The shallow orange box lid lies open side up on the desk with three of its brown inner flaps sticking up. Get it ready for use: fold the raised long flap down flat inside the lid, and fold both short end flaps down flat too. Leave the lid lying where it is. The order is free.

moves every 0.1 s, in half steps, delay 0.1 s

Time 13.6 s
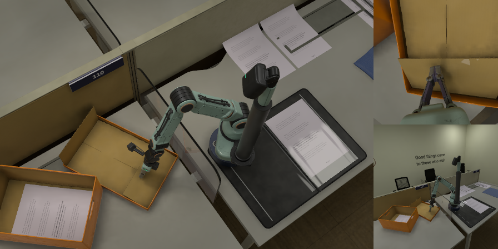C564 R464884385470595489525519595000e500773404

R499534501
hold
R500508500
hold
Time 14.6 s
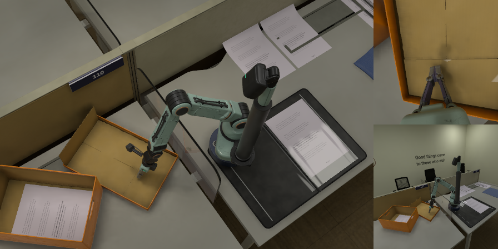C564 R461885386467594489525520595000e499775404

R378430536502504516500
R367434539503504517500
R364434542503504517500
R364436542502504518500
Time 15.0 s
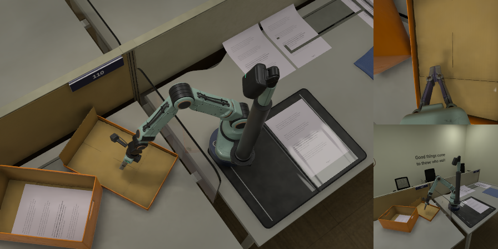C564 R444874391460591490526521594000e500772408

R362436543502504518500
R362438540503504520500
R362440543503504520500
R360444543503504520500
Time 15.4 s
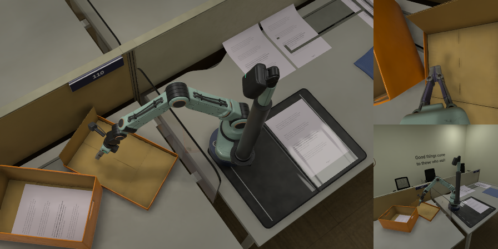C564 R422864398452587492525522594000e497776411

R360452543502504518500
R367466542503502517500
R379484537502502516500
R407518528502502513500
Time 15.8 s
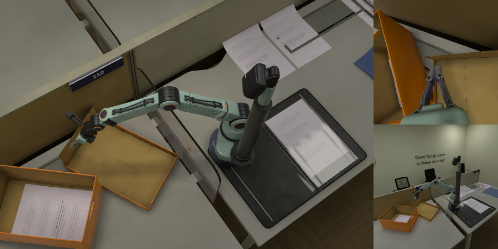C564 R400856404443582495525523594000e489786413

R437548517
R470566508
R497564497500500500500
R528544485498500496500
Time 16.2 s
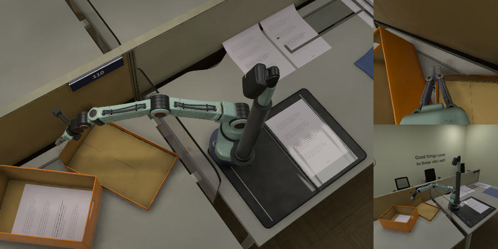C564 R388861408439579496525524594000e483800414

R553526470497500489500
R573518461495500485500
R584524455497498480500
R585540454498498479500
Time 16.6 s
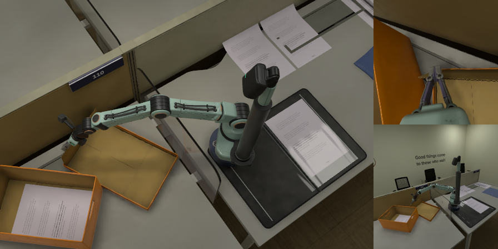C564 R394867405442582495526524594000e484797412

R580554457498498479500
R568570463498498479500
R557580469498498479500
R543582478500500483500
